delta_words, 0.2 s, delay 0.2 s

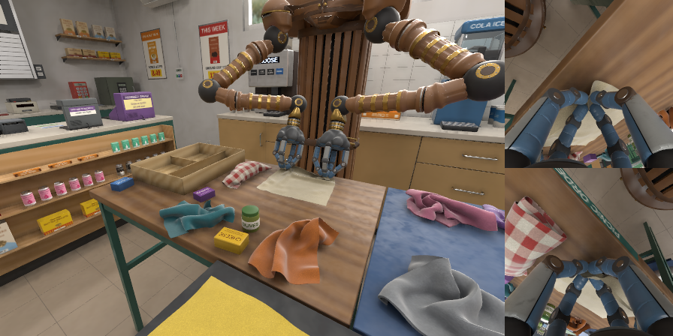R 140 359 971, -22 92 -34, 83 0 -56, 10, tips 0 -15 177, 12 -1 175, 0 14 176, -15 0 176. L 296 359 866, -23 92 -33, 83 0 -56, 13, tips 0 17 178, 15 0 177, 1 -15 177, -15 1 177. Base. Camera 391, -1 36 93, 100 2 0

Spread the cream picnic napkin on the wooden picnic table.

R up 4 away 3 tipaway 2 tipright 1 open 20t500489503i514501505m500511503r489500503 L right 3 up 5 tipaway 1 tipright 1 open 17t500509501i511500502m500490502r489500502 B500500500
